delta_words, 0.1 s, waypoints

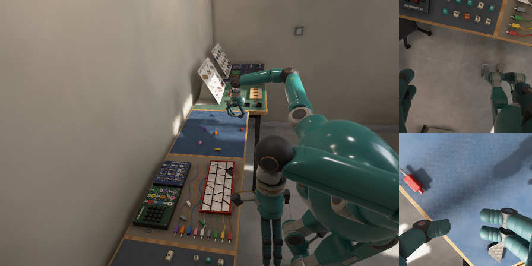R 179 733 1380, 0 100 1, -72 -1 69, 33, tips 0 -26 129, 12 24 131, -12 24 131. L 121 520 374, 0 100 0, 5 0 100, 126, tips 0 75 145, 12 -74 147, -12 -74 147. Base. Camera 786, -4 52 85, 100 8 0

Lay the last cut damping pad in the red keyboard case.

R right 25 down 15 away 100 cw 3 close 1t500500500i500500500m500500500 L right 0 tipaway 0 B500501500
